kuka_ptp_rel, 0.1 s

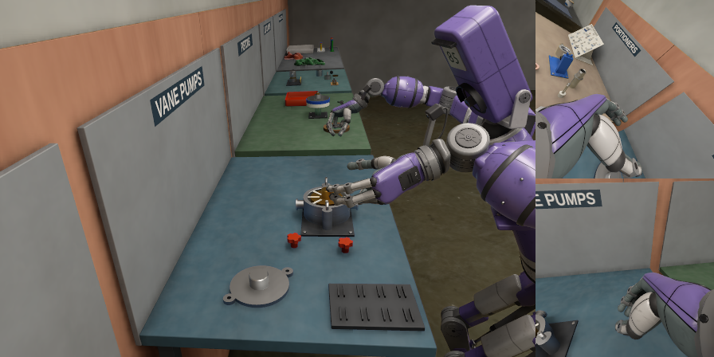R joints 128 79 -88 86 -70 53 -156, 573 -385 192, 11 57 -82, 98 -18 0, 14, tips 15 32 124, 23 61 125, 7 61 125, -10 41 66. L joints 113 112 -47 140 -116 66 -32, 427 398 365, 91 -32 -26, -26 -94 23, 72, tips 15 -2 124, 23 -89 126, 6 -91 125, -10 -40 67. Torso joints 370. Base. Camera 326 1105 698, 31 -85 -42, -95 -31 -6

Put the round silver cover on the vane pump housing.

R: GRIP(14.3)
L: PTP_REL {A1 -1.42, A2 -0.57, A3 -2.69, A4 -1.40, A5 -1.37, A6 -4.61, A7 -3.29}
L: GRIP(66.4)
L: SET_thumb({thumb_x 0.0, thumb_y -2.3, thumb_z 0.1})
L: SET_index({index_x 0.1, index_y 0.9, index_z -0.1})
L: SET_middle({middle_x 0.0, middle_y 1.8, middle_z 0.0})
